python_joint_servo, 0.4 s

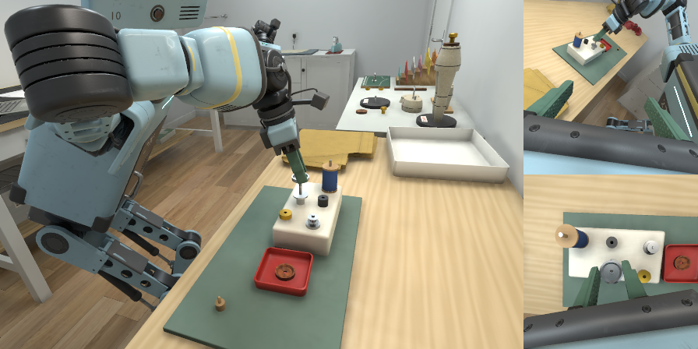R joints -8 122 46 123 93 -69 -114, 493 -306 135, 32 -4 -95, -14 -99 0, 34. L joints 105 48 -44 111 -53 71 -14, 446 102 281, -11 -89 -44, -96 -2 29, 110. Torso joints 318. Camera 397 -863 420, 2 89 -45, 100 -6 -6
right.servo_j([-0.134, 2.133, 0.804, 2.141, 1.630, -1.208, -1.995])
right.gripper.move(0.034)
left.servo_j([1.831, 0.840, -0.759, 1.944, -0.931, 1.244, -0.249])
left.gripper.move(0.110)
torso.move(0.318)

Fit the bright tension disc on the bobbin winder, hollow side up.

right.servo_j([-0.141, 2.134, 0.799, 2.144, 1.622, -1.200, -1.990])
right.gripper.move(0.024)
